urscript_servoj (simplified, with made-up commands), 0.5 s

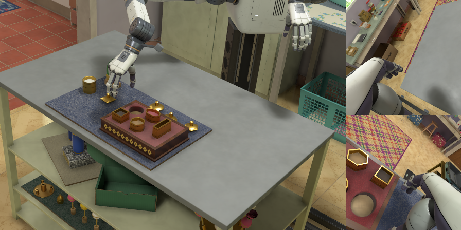R joints 66 90 -71 91 59 -64 59, 487 -651 124, -1 0 -100, 64 -77 0, 80, tips 16 0 124, 24 94 125, 7 94 125, -10 40 66, -21 39 59. L joints 120 17 -93 115 -98 88 -82, 450 -30 290, 0 0 -100, -100 0 0, 96, tips 15 12 123, 21 -106 124, 4 -106 125, -13 -107 122, -28 -104 102. Torso joints 645. Base. Camera 2106 -820 1087, -82 18 -55, 17 98 7
right: servoj([1.1574, 1.5674, -1.2327, 1.5817, 1.0231, -1.1241, 1.0382])
right: rq_move(43)
right: set_thumb([0.016, 0.000, 0.124])
right: set_index([0.024, 0.094, 0.125])
right: set_middle([0.007, 0.094, 0.125])
right: set_ring([-0.010, 0.040, 0.066])
right: set_little([-0.021, 0.039, 0.059])
left: servoj([2.0867, 0.2965, -1.6186, 1.9991, -1.7185, 1.5437, -1.4335])
left: rq_move(0)
left: set_thumb([0.015, 0.012, 0.123])
left: set_index([0.021, -0.106, 0.124])
left: set_middle([0.004, -0.106, 0.125])
left: set_ring([-0.013, -0.107, 0.122])
left: set_little([-0.028, -0.104, 0.102])
set_torso([0.645])
set_base([0.000, 0.000, 0.0000])

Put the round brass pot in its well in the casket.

right: servoj([1.1549, 1.8545, -1.3596, 1.6369, 1.1789, -0.9109, 0.8840])
right: rq_move(42)
right: set_thumb([0.015, 0.000, 0.124])
right: set_index([0.024, 0.095, 0.125])
